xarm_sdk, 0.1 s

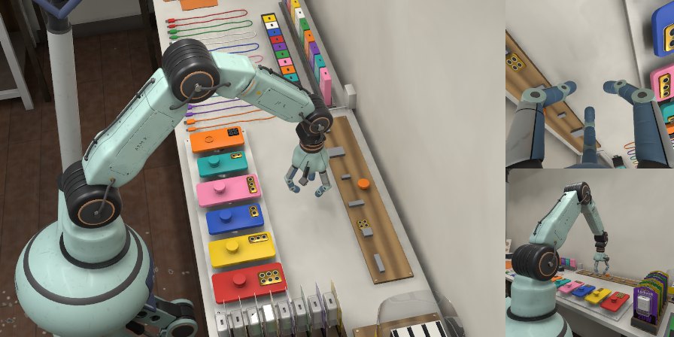R 486 93 90, -4 4 -100, -58 81 6, 47, tips 0 -32 147, 27 16 146, -27 16 146. Base. Camera 205 -1138 1458, 8 69 -72, 98 -17 -6
arm.set_servo_cartesian([485.6, 93.4, 89.8, 176.8, -0.3, -144.5])
arm.set_gripper_position(283)
arm.move_thumb(0.0, -31.6, 146.7)
arm.move_index(27.5, 16.0, 146.4)
arm.move_middle(-27.4, 15.6, 146.4)
base.move(0.0, 0.0, 0.0)

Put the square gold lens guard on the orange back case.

arm.set_servo_cartesian([521.9, 65.4, 83.1, 178.2, -0.5, -135.1])
arm.set_gripper_position(282)
arm.move_thumb(0.0, -31.5, 146.7)
arm.move_index(27.3, 16.1, 146.5)
arm.move_middle(-27.3, 15.7, 146.5)
base.move(0.0, 0.3, 0.0)
